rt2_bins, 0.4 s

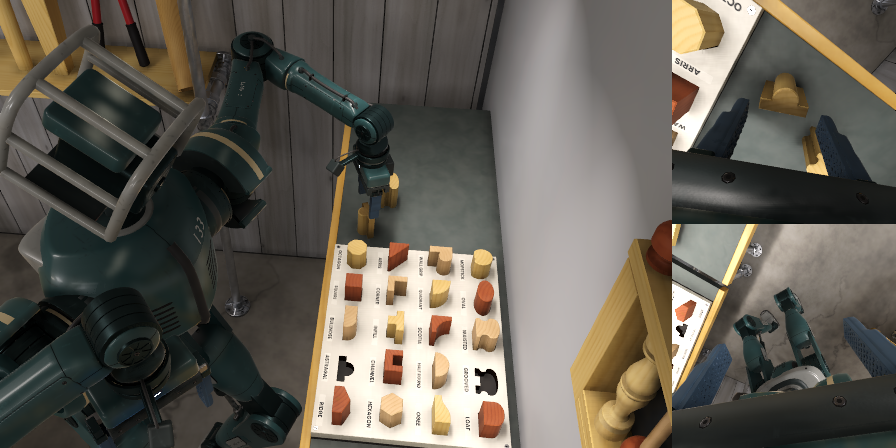R 290 -218 367, 0 0 -100, -35 -94 0, 110. L 207 476 96, 0 0 -100, -72 70 0, 66. Base. Camera 649 -426 1124, -34 58 -74, 86 51 1

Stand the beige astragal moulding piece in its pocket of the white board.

0 128 128 128 128 128 128 0 128 128 118 128 128 128 101 128 128 128
